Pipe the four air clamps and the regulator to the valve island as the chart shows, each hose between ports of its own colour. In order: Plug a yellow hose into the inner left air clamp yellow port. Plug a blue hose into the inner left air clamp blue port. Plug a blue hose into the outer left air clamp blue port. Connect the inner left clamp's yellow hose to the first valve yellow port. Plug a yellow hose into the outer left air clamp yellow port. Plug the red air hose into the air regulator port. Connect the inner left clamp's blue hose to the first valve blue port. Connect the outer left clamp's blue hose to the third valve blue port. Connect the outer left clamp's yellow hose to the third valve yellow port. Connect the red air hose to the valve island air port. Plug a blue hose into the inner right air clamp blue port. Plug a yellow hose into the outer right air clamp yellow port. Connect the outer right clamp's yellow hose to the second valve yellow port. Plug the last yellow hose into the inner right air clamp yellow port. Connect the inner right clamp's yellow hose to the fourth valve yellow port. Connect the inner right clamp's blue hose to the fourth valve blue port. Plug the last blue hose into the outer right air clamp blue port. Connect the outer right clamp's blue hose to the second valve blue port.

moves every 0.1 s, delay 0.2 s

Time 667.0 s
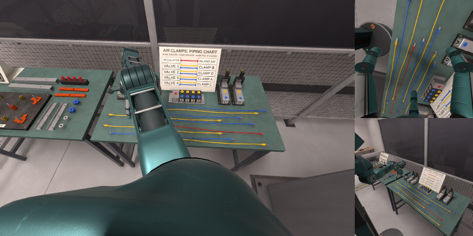C558 R448650365500600500528500596148t500416653i573542653m427542653e474572323 E516558

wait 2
R501501502501501500500
R502502505502503500500
R503503509502505501500
R504504512503507501500
R505506514504509501500
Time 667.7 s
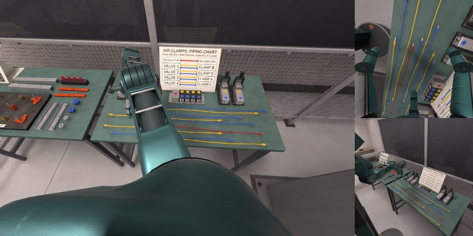C558 R449651368499600503533498594148t500416653i573542653m427542653e476574323 E516558

R506506517505511502500e508516501
R509507519505513502500e511522499
R511507521506514502500e513522499
R512507523507516503500e514524499
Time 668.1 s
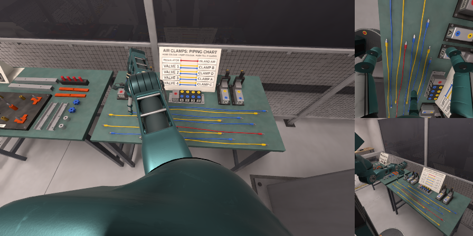C558 R451654374499600509547493588148t500416653i573542653m427542653e480581323 E516558

R514506524507518504500
R516506523507519505500
R518504522507520506500
R520503519507521506500
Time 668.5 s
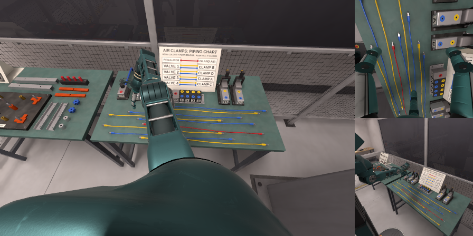C558 R458656385497598520572488569148t500416653i573542653m427542653e486590322 E516558

R522501517507522507500
R523499514507523509500
R524498510506523510500
R525498504505522511500
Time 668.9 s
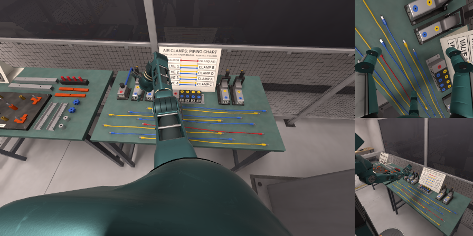C558 R466656392495595530589491544148t500416653i573542653m427542653e494604317 E516558

R525499497504522513500
R524503488502520515500
R523508477500518516500
R521513466498515518500
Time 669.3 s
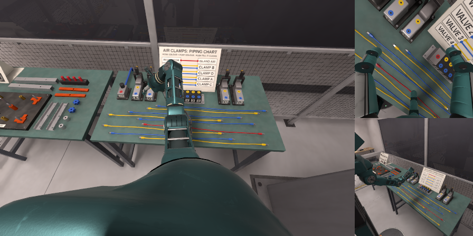C558 R478657390486592538599511509148t500416653i573542653m427542653e503619307 E516558

R516515457497512518500
R511516451495509518500
R507514448495507517500
R504510447495506517500
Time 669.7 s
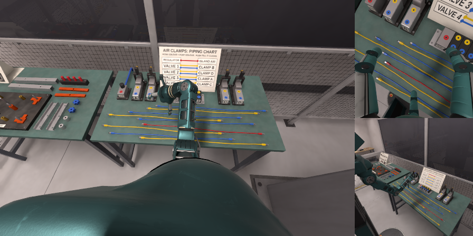C558 R483662373471588537594534493148t500416653i573542653m427542653e509635288 E516558

R500506448495505516500
R498502449496504515500
R496498451496503515500
R494494454496503514500
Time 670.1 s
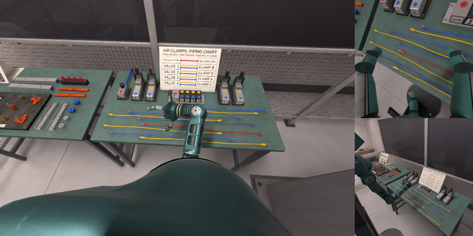C558 R483664351453581535582555482148t500416653i573542653m427542653e510645265 E516558

R493491457497503513500
R492489461498502512500
R492488466498502511500
R492488470498501509500
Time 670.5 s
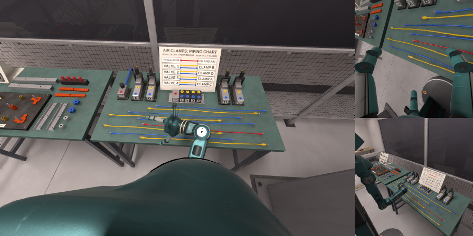C558 R480659330438570535567570476148t500416653i573542653m427542653e506648247 E516558

R493489474498501508500
R494490479498501507500
R495491483499501506500
R496493488500500504500
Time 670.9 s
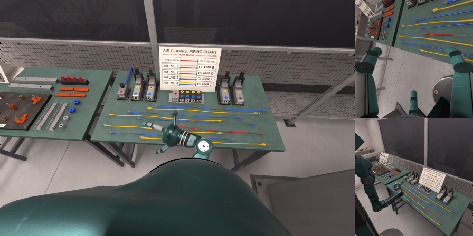C558 R476654319431564535558577473148t500416653i573542653m427542653e501648237 E516558

R497496492500500502500
hold
hold
hold
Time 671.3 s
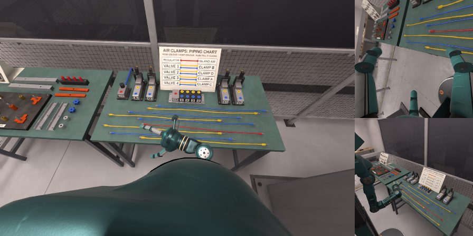C558 R475653316430562535555579473148t500416653i573542653m427542653e500647233 E516558

hold
B501500501
B506500509
B517500523
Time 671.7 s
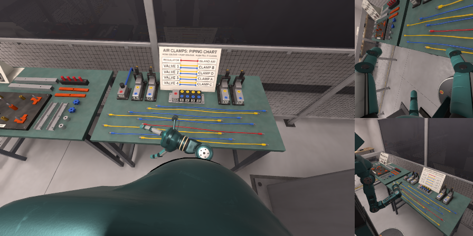C558 R475653316430562535555579473148t500416653i573542653m427542653e500647233 E516558

R500500502 B529501540
B539502554
R500502505 B546503563
B550503567
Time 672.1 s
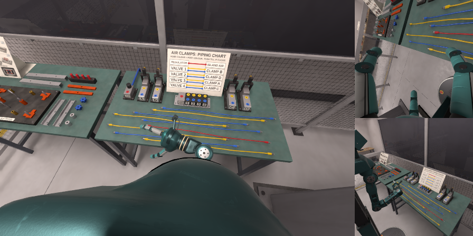C558 R475652317430562535556579473148t500416653i573542653m427542653e500647234 E516558

B551503568
B549503565
B543502558
B534502546
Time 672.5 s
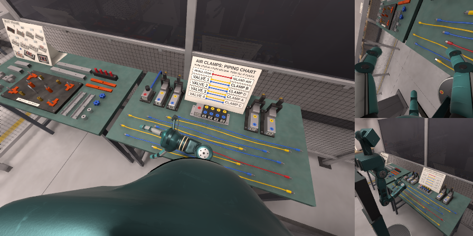C558 R475653316430562535555579473148t500416653i573542653m427542653e499647233 E516558

B524501533
R500499497 B512501515
B506500509
R500498496 B510501520
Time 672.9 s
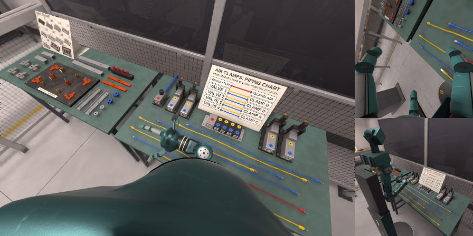C558 R475653316430562535556578472148t500416653i573542653m427542653e499647231 E516558

B519501539
B528502553
B532502560
R500502505 B533502561
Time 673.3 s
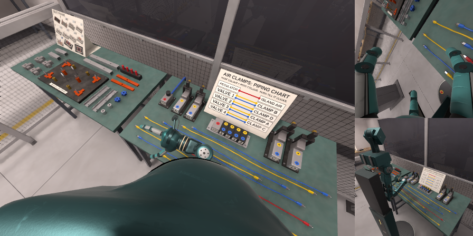C558 R476652317430562536556579473148t500416653i573542653m427542653e500647235 E516558

B529502556
B523501545
B514501527
hold
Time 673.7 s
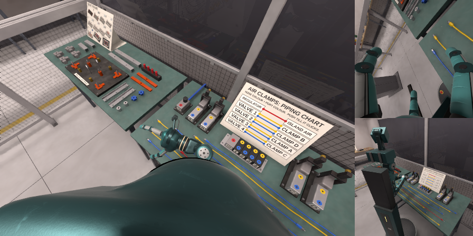C558 R475653316430562535556579473148t500416653i573542653m427542653e499647232 E516558

hold
hold
R501500499
hold
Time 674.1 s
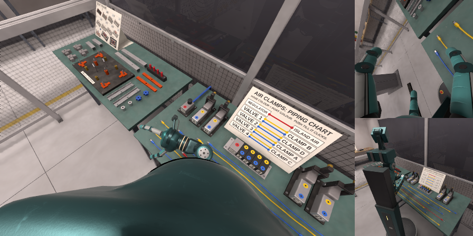C558 R475652316430562535556579473148t500416653i573542653m427542653e499647233 E516558

hold
R500500501
hold
hold
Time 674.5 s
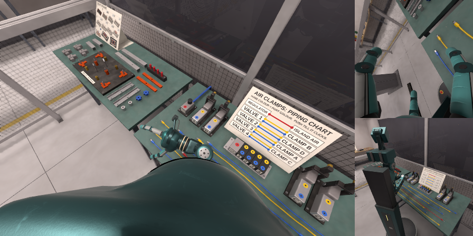C558 R476653316430562535556579473148t500416653i573542653m427542653e500647233 E516558

E496499
E478497
E447493
E413488
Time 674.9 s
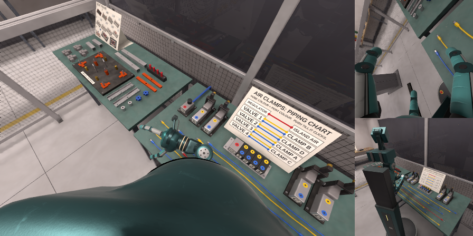C558 R472653315428562532557579475148t500416653i573542653m427542653e500647233 E513557

E385484
E371482
E372483
E389485
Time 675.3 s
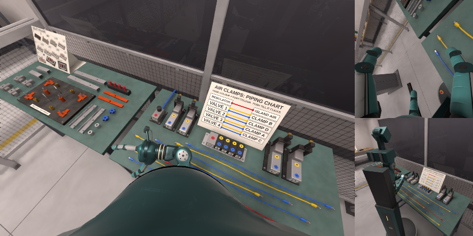C554 R436654291422562495562579504148t500416653i573542653m427542653e499649231 E486554

E421489
hold
hold
hold
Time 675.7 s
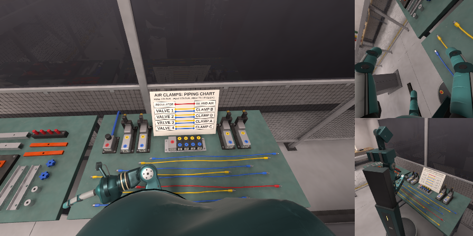C551 R420655267427562470557579524148t500416653i573542653m427542653e498650230 E467551

hold
hold
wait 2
R503504505500501500500t500505500i496498500m504498500
R507508511500502500500t500511500i491495500m509495500
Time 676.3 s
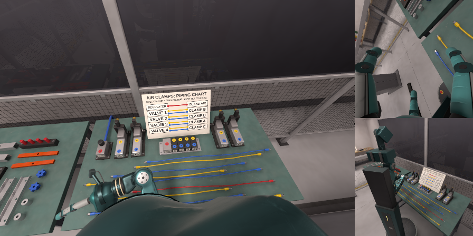C551 R419655265428562469557579525148t500416653i573542653m427542653e498650230 E466551

R512514519500503500500t500512500i490494500m510494500
R516520527500505500500t500509500i491495500m509495500
R521525535500506500500t500506500i491495500m509495500
R525529540500507500500t500505500i491495500m509495500
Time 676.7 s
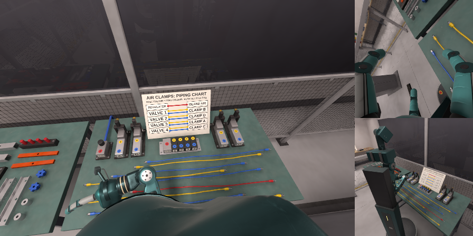C551 R423660271427562471557579523130t500427653i563537653m437537653e497650231 E466551

R526530541500508499500t500505500i491495500m509495500
R526530541500508499500t500506500i491495500m509495500
R527530541500508499500t500507500i490494500m510494500
R528530541500508499500t500508500i490494500m510494500
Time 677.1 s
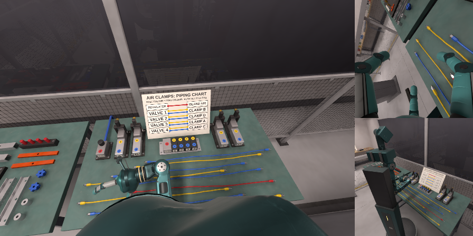C551 R434672288424561479559579516110t500434653i553531653m447531653e494650239 E466551

R528530541500508499500t500508500i490494500m510494500
R527529540500508499500t500508500i490494500m510494500
R525525536501507499500t500508500i490494500m510494500
R522521530501506498500t500508500i489494500m511494500
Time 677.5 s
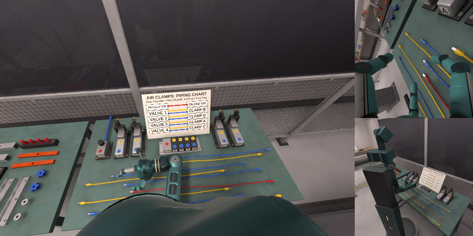C551 R446685306421560488560580508086t500443653i542524653m458524653e495649252 E466551

R516515522500504498500t500510500i489494500m511494500
R509510514500503499500t500512500i489494500m511494500
R504505506t500512500i489493500m511493500
Rt500513500i490494500m510494500
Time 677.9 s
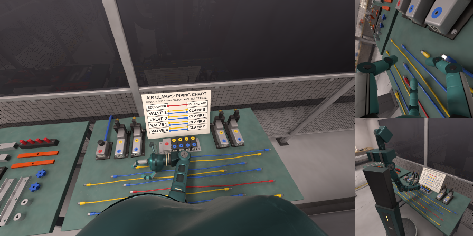C551 R454693318421561494561579504056t500456653i528516653m472516653e498647262 E466551

Rt500513499i494497499m506497499
R500500500t500513499i496498499m504498499
Rt500503499i495497498m505497498
Rt500511495i482490491m517490491
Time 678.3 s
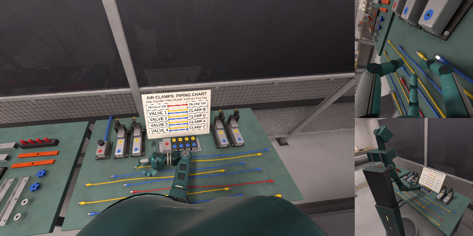C551 R455694319421561495561579504032t500472652i519511652m481511652e499647263 E466551

Rt500503500i500500501m500500501
Rt500502501i504502502m496502502
Rt500499503
Rt500502500i498499499m502499499
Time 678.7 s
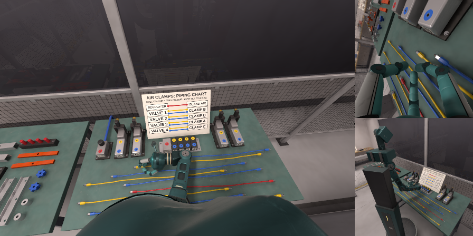C551 R455694319421561495561579504015t500479650i511506650m489506650e498647263 E466551

Rt500502500i502501500m498501500
Rt500501500
hold
R497501501i502501501m498501501
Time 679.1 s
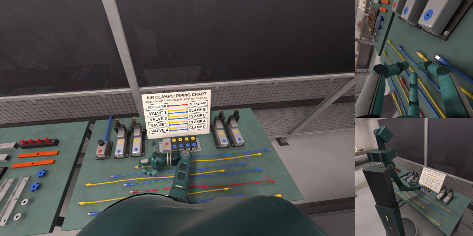C551 R455694319421561495561579504023t500479652i517510652m483510652e498647263 E466551

R493503503
R487507507500498500500
R481511510500497500500
R480513510
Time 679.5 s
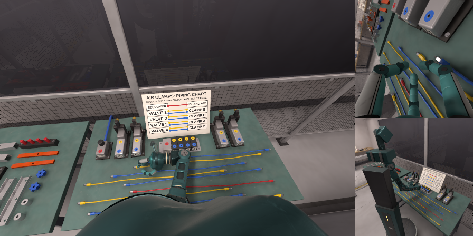C551 R452695320421561494561579504026t500479652i519511653m481511653e498646266 E466551

R485513508501499499500
R491512505501499499500
R497511502
R500508500
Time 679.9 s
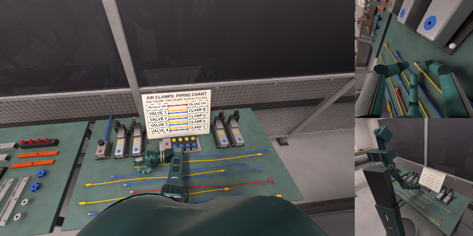C551 R445701324422562492562579506026t500479652i519511653m481511653e497643274 E466551

R500506500500500500500
R500504501
hold
hold
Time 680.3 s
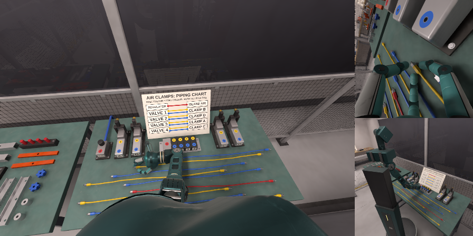C551 R445703324422562492561579506026t500479652i519511653m482510652e497642278 E466551

hold
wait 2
Rt500504500i496497500m504498500
hold
Rt500504500i495497500m504498500
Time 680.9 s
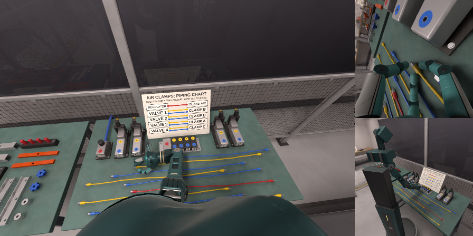C551 R445703324422562492562579506024t500479652i518510653m483510652e497642278 E466551

R499502500t500504500i495497500m504498500
Rt500504500i495497500m504498500
Rt500504500i495497499m504498500
Rt500504500i500500499m499500500
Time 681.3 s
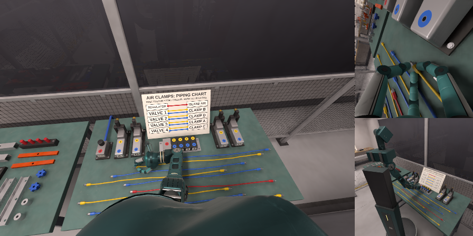C551 R445704324422562492562578506013t500485652i513507653m487507652e497642277 E466551

Rt500504500i500500499
Rt500504500
Rt500504500
Rt500504500
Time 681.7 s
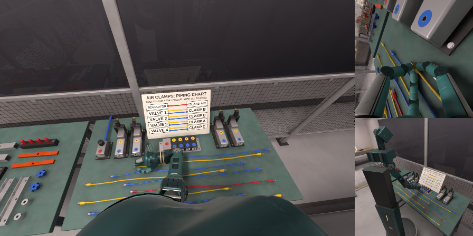C551 R445704324422562492562578506010t500490652i513507653m487507652e497642277 E466551

Rt500504500
Rt500504500
Rt500504500
Rt500505500
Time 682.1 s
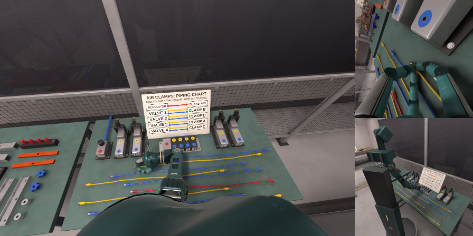C551 R445704324422562492562578506006t500495652i513507653m487507652e497642278 E466551

Rt500505497i492495496m507496497
Rt500505497i491495496
Rt500505497m508496497
hold
hold
